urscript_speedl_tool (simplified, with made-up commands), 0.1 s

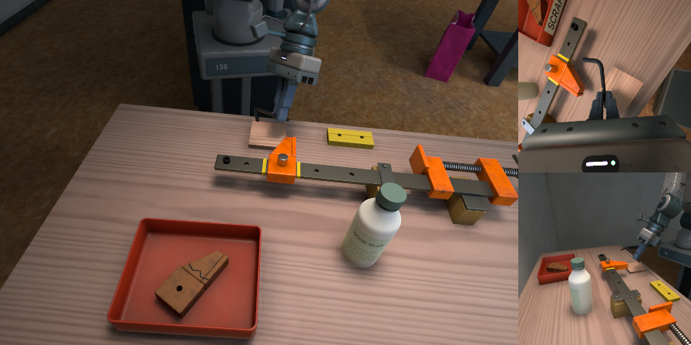R 65 402 526, -18 89 -42, -49 29 82, 5. Camera 475, 4 74 67, 100 -5 0

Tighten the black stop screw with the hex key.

speedl(in_tool([-0.072, 0.025, 0.031, 0.27, -0.43, 0.89]), a=5)
rq_move(255)
